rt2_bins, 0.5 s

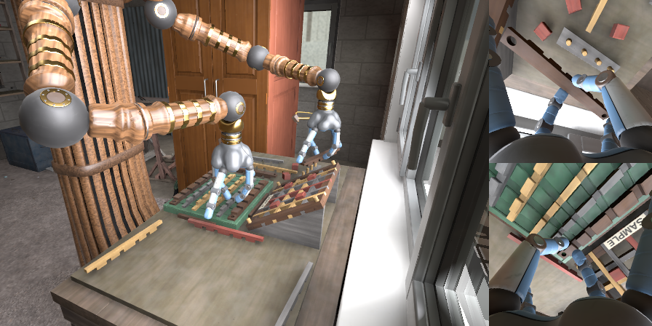R 542 -147 91, 0 2 -100, 99 -11 -1, 16, tips 0 -18 179, 144 0 159, 0 18 179, -143 0 160. L 773 221 129, 0 0 -100, -88 47 0, 17, tips 0 17 178, 139 0 163, 0 -19 178, -133 0 168. Base. Camera 845 -893 531, -31 87 -38, 94 33 -1

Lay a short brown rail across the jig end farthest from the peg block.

0 150 37 128 128 127 124 234 128 128 128 128 128 128 128 128 128 127 128 128 69 55 130 129 128 75 252 128 128 128 128 128 128 128 128 128 128 128 128 128 128 128
